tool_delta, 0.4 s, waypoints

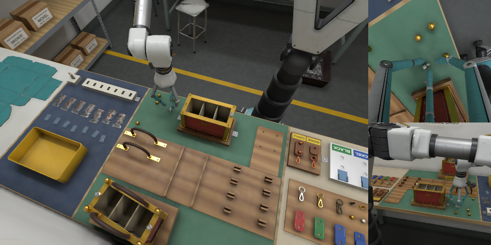R -91 710 529, 0 100 0, 97 0 22, 28, tips 0 -20 199, 17 10 199, -18 11 199. Base. Camera 740, -3 86 52, 100 4 0

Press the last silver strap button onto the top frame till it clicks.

R496501507500500493501i500500500m500500500 B500500500
